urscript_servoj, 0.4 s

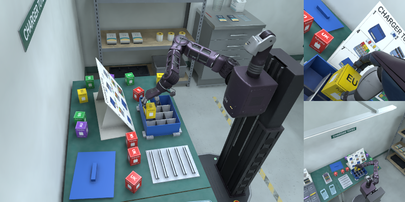R joints 106 45 -111 120 56 -69 83, 508 -120 147, 2 -2 -100, 100 0 2, 46, tips 13 10 105, 20 68 105, 6 69 105, -9 35 47, -18 35 43. Torso joints 616. Base. Camera 738 810 998, -19 -74 -65, -98 20 6
servoj([1.8470, 0.7837, -1.9307, 2.0890, 0.9758, -1.2124, 1.4572])
rq_move(110)
set_thumb([0.013, 0.010, 0.105])
set_index([0.020, 0.068, 0.105])
set_middle([0.006, 0.069, 0.105])
set_ring([-0.009, 0.035, 0.047])
set_little([-0.018, 0.035, 0.043])
set_torso([0.616])
set_base([0.000, 0.000, 0.0000])

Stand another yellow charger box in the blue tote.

servoj([1.8011, 0.7798, -1.9420, 2.0877, 0.9188, -1.2009, 1.4842])
rq_move(157)
set_thumb([0.014, 0.035, 0.100])
set_index([0.019, 0.056, 0.104])
set_middle([0.005, 0.056, 0.102])
set_ring([-0.008, 0.035, 0.047])
